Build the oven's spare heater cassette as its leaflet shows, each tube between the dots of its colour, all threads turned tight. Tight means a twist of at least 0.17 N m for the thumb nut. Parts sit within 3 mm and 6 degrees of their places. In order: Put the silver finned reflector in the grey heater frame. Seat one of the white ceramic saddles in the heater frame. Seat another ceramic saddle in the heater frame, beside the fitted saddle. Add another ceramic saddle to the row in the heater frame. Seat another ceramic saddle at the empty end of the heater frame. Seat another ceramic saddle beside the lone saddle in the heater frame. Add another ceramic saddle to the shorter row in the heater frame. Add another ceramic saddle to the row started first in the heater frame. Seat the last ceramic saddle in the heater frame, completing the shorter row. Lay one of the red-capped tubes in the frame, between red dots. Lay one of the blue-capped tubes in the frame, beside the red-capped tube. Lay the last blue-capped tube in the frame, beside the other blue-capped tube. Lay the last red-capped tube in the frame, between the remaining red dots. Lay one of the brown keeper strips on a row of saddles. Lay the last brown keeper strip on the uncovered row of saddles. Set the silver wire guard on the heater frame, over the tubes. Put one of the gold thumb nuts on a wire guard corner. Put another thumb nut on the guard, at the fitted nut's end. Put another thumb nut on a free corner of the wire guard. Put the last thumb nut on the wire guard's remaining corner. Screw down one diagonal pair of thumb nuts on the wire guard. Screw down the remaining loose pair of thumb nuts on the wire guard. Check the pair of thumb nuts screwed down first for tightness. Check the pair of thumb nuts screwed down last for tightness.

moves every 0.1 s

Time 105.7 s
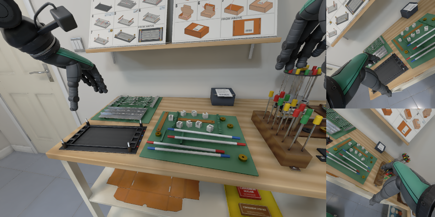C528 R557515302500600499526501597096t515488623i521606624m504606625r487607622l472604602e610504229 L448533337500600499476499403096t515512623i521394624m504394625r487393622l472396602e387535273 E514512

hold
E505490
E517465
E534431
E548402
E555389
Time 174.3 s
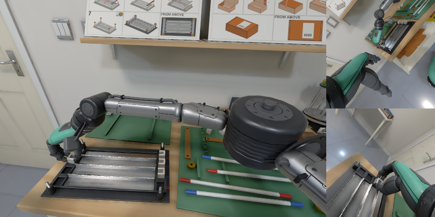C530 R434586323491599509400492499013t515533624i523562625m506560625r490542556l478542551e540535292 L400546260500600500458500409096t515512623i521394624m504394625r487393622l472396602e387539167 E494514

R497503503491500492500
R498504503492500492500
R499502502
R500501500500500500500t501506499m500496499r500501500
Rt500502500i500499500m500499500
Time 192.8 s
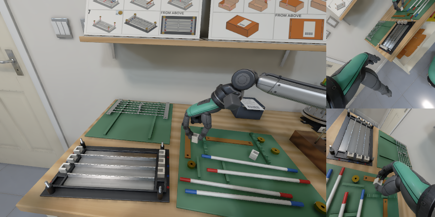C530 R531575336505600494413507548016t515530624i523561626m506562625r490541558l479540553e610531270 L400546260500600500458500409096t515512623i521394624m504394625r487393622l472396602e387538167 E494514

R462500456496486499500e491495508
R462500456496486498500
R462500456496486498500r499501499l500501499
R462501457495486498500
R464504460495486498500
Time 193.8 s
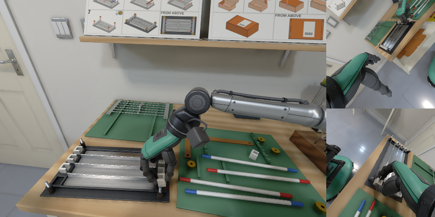C530 R502582304514598485401515505016t515530624i523561626m506562625r490543556l478542550e597531281 L400546260500600500458500409096t515512623i521394624m504394625r487393622l472396602e387538167 E494514

hold
hold
R500500500
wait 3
R499501500498501501500
R498503500497502502500
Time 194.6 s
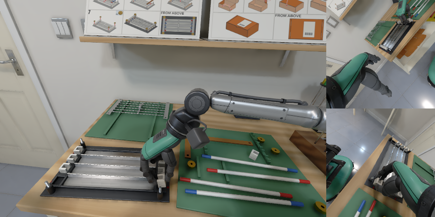C530 R502583304514598484401515505016t515530624i523561626m506562625r490543556l478542550e597532281 L400546260500600500458500409096t515512623i521394624m504394625r487393622l472396602e387538167 E494514

R499504500
R500504500499501501500
R498503502
R497502503
R498501501503500503500
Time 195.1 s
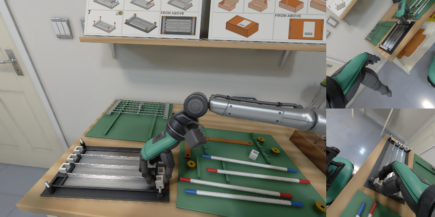C530 R501585304512598482401513506016t515530624i523561626m506562625r490543556l478542550e596533281 L400546260500600500458500409096t515512623i521394624m504394625r487393622l472396602e387538167 E494514

R501502499507500506500
R502503497508500507500
R502504497508500508500
R503504497508500508500
R503504496508500508500
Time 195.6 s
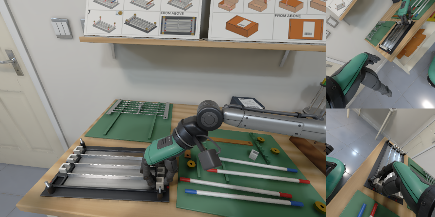C530 R501586304501600493400502507016t515530624i523560625m506561625r490543556l478542550e603536276 L400546260500600500458500409096t515512623i521394624m504394625r487393622l472396602e387539168 E494514

hold
R500502499501500501500t501507498i500497499m500498499
R500501501499500499500t500502500i500499500m500499500
R500501500t500499500i500501500m500501500
R500501500t500499500i500502500
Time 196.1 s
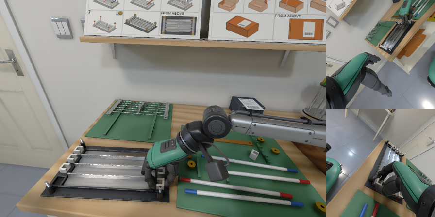C530 R502587303497600498400497507017t515529624i524561626m506561625r490543556l478542550e606537275 L400546260500600500458500409096t515512623i521394624m504394625r487393622l472396602e387539167 E494514

Rt500498500i500502500m500502500
Rt500498500i500503500m500503500
Rt500498500
Rt500499500m500503500
Rt501500500
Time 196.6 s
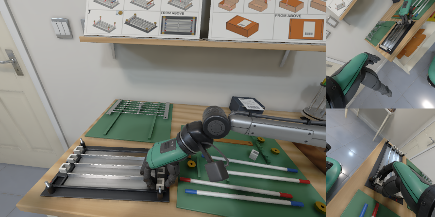C530 R502587303497600498400497507024t515526624i523564625m506565625r490543556l478542550e605537275 L400546260500600500458500409096t515512623i521394624m504394625r487393622l472396602e387538167 E494514

Rt500501500
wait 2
R500488500
R500477500e500488499
R500471500i500502500r500500503l500498503
R500474499t501500500m500501500r500499504l500499503
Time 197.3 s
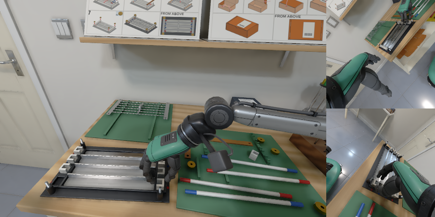C530 R502580304497600498400497507023t514527624i523565626m506566625r490543556l478542551e605533274 L400546260500600500458500409096t515512623i521394624m504394625r487393622l472396602e387539167 E494514

R501484499r500498507l501498506
Rr500499504l501499503
Rr500500504l501498503
R500500500r500500502l501499503
Rr500500502
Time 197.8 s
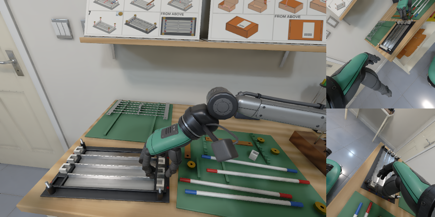C530 R502576303497600498400497507024t515527624i523566626m506567625r490541564l479539557e605532274 L400546260500600500458500409096t515512623i521394624m504394625r487393622l472396602e387539167 E494514

Rr500500502 B499506500
Rr500500502l500500501 B496515500
Rl500500501 B493527500
Rr500499501 B491536500
B489543500
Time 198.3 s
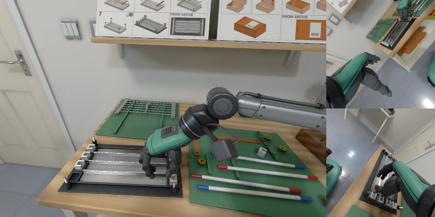C530 R502576303497600498400497507024t515527624i523566626m506567625r490541566l479539559e607532275 L400546260500600500458500409096t515512623i521394624m504394625r487393622l472396602e389539168 E494514

B488547500
B487549500
B488548500
B489543500
B491536500
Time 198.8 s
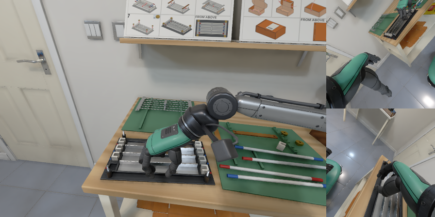C530 R502576303497600498400497507024t515527624i523566626m506567625r490540566l479539559e608532275 L400546260500600500458500409096t515512623i521394624m504394625r487393622l472396602e389539168 E494514

B493528500
B495517500
R502500501500500500500
hold
hold
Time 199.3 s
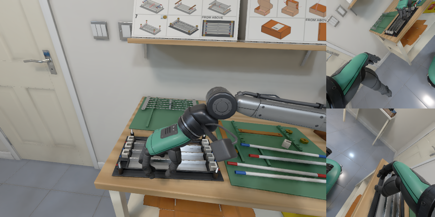C530 R502576303497600498400497507024t515527624i523566626m506567625r490540566l479539559e605532275 L400546260500600500458500409096t515512623i521394624m504394625r487393622l472396602e386539167 E494514

hold
hold
hold
hold
hold
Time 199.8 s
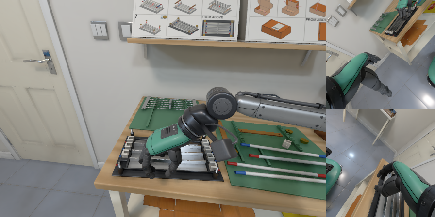C530 R502576303497600498400497507024t515527624i523566626m506567625r490540566l479539559e605532275 L400546260500600500458500409096t515512623i521394624m504394625r487393622l472396602e387539167 E494514

R512500504500502500500
R524500508500504500500
R538499513500506500500
R547499516500508500500
R553499518500509499500
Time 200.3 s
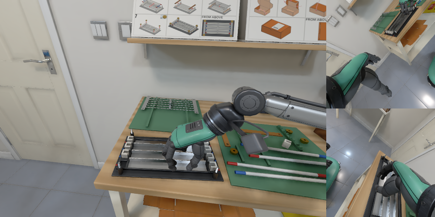C530 R519576309497600499402497517024t515527624i523566626m506567625r490540566l479539559e614534266 L400546260500600500458500409096t515512623i521394624m504394625r487393622l472396602e387539167 E494514

R554500519500509499500e523502468
R554500519500509499500e519502470
R553500519500509499500t500499500i500501500e516502472
R554500519500509499500
R554499519500509500500
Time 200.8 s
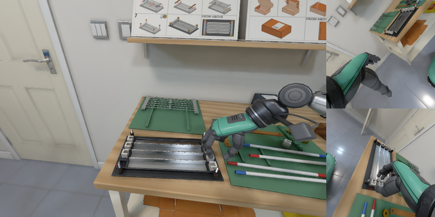C530 R547576318498600499406498533025t515526624i523567626m506567625r490540566l479539559e623536250 L400546260500600500458500409096t515512623i521394624m504394625r487393622l472396602e387539167 E494514

R554500519500508500500
R553499519500508499500m501501500
R553500519500509499500
R553500519500509499500
R554500519500509499500
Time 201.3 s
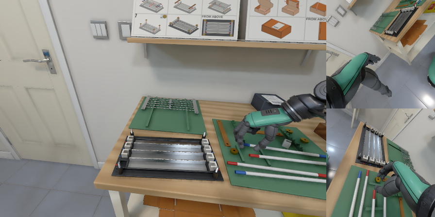C530 R575576328498600499412498547026t515526624i523567626m507567625r490540566l479539559e626537242 L400546260500600500458500409096t515512623i521394624m504394625r487393622l472396602e387539167 E494514

R554499519500509499500
R554499519500509499500
R553499520500509499500
R553500520500509499500
R553500519500509499500t500499500i500501500m500501500e498495509
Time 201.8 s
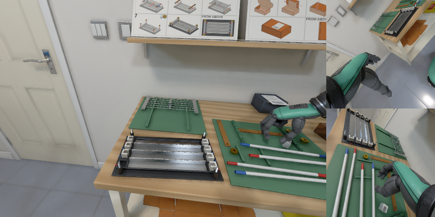C530 R604576337499600499421499561026t515526624i523567626m507568625r490540566l479539559e626538243 L400546260500600500458500409096t515512623i521394624m504394625r487393622l472396602e387539167 E494514

R553500519501509499500e495496512
R549500518501509499500e495496514
R535509512500509499500e496501510
R520514508500508499500
R508512503
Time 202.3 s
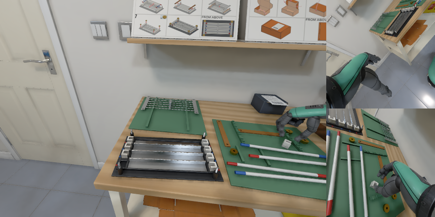C530 R622581343499600499430500572028t515525624i523568626m507568625r490540566l479539559e624537248 L400546260500600500458500409096t515512623i521394624m504394625r487393622l472396602e387539167 E494514

R502505501501502499500
R500500500
hold
hold
R500505499
R500510498501500500500
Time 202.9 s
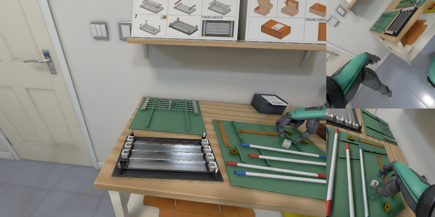C530 R623582343500600500431500573028t515525624i523568626m507568625r490540566l479539559e625538247 L400546260500600500458500409096t515512623i521394624m504394625r487393622l472396602e387539167 E494514

R500514498
R500514499
R500509500
hold
R500500500
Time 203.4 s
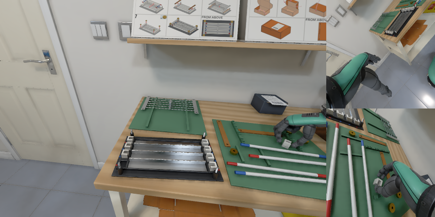C530 R623587343500600501431499573028t515525624i523568626m507568625r490540566l479539559e625539246 L400546260500600500458500409096t515512623i521394624m504394625r487393622l472396602e387539167 E494514

Rt500503500i500497500m500497500
Rt500505500i500494500m500495500
Rt500505500
Rt500505500i500494500m500495500
Rt500500499i500499500m499500500
Rt500504499i500497499m499498499r500500499
